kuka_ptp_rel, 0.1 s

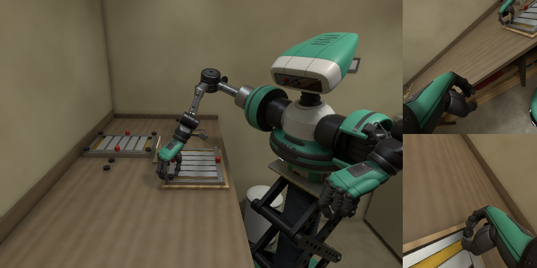R joints -34 113 34 125 67 -45 54, 490 -235 47, 0 0 -100, 98 20 -1, 34, tips 15 22 124, 24 71 126, 6 71 125, -10 42 64, -22 40 58. L joints 96 115 -59 140 113 -70 0, 327 309 195, -1 0 -100, -88 48 1, 16, tips 15 -31 125, 23 -61 126, 7 -62 126, -10 -40 66, -21 -39 59. Torso joints 211. Base. Camera 844 551 573, -49 -79 -38, -86 52 3

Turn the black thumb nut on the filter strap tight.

R: PTP_REL {A1 0.36, A2 -0.12, A3 -0.81, A4 -2.29, A5 9.33, A6 2.46, A7 -15.09}
R: GRIP(34.1)
L: PTP_REL {A1 0.01, A2 -0.10, A3 0.15, A4 0.11, A5 -0.05, A6 -0.07, A7 0.24}
L: GRIP(15.7)
